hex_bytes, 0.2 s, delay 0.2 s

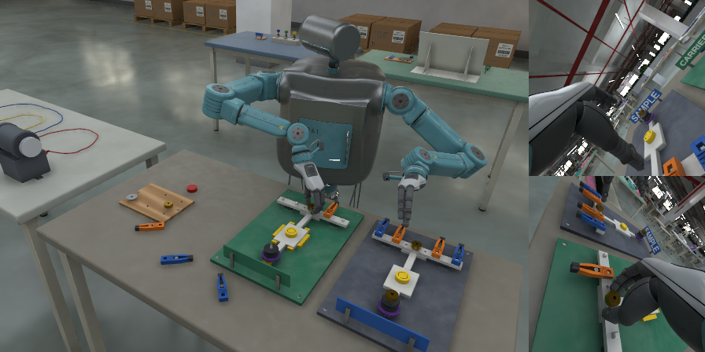R 162 698 1005, -1 100 1, 35 1 -94, 32, tips 15 23 124, 24 70 125, 7 71 126. L 383 617 832, -14 71 -69, 39 68 62, 96, tips 15 12 123, 21 -106 124, 4 -106 125. Base. Camera 748, 1 51 86, 100 -2 0

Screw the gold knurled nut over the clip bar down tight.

7F68058038097F04A6AA2800800800800800800800800800800800800800800800000800800800800800800800800800800800800
